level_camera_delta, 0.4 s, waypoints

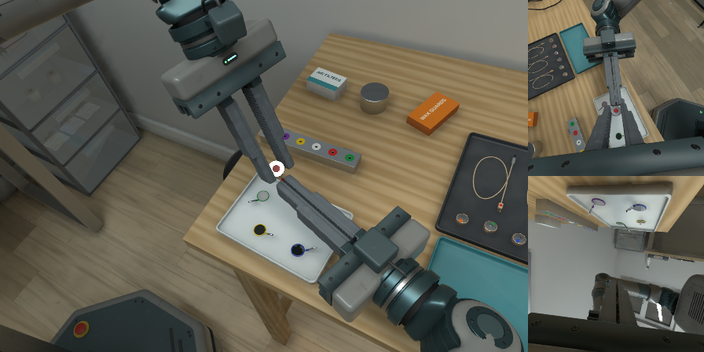R -31 424 279, -64 0 77, -77 0 -64, 2. L -47 397 300, 27 91 -32, -76 0 -65, 20. Camera 572, -12 81 58, 99 15 0

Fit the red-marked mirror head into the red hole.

R500500501500500500512 L500500499500500500480
